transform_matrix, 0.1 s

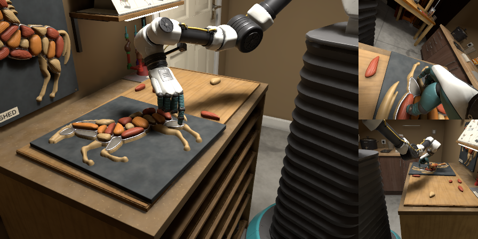R 513 -311 65, 1 -4 -100, 16 99 -3, 55, tips 16 -1 124, 15 94 125, 6 43 74, -10 40 66, -21 39 60. Base. Camera 1011 302 471, -57 -67 -47, -75 66 -1
matrix: -0.986 0.164 0.011 0.513 0.164 0.986 -0.036 -0.311 -0.017 -0.033 -0.999 0.065; gripper: 0.055; thumb: 0.016 -0.001 0.124; index: 0.015 0.094 0.125; middle: 0.006 0.043 0.074; ring: -0.010 0.040 0.066; little: -0.021 0.039 0.060
base: 0.000 0.000 0.000

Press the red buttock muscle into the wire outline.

matrix: -0.987 0.160 0.006 0.510 0.160 0.987 -0.001 -0.313 -0.006 0.000 -1.000 0.063; gripper: 0.054; thumb: 0.014 0.000 0.124; index: 0.014 0.094 0.125; middle: 0.006 0.044 0.074; little: -0.021 0.039 0.059
